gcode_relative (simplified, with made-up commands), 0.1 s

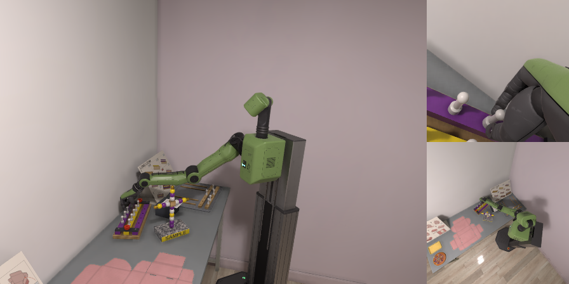R 684 -394 65, 0 0 -100, 85 -53 0, 6, tips 14 30 124, 17 57 125, 6 45 63, -10 43 56. Base. Camera 879 1064 895, -44 -86 -26, -90 44 6

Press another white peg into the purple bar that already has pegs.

G91 G1 X0.0 Y0.0 Z0.0 A0.0 B0.0 C0.0 S9.4
M100 (thumb) 0.9 1.4 0.0
M100 (middle) 0.0 1.0 1.0
M100 (ring) 0.0 -1.0 2.0
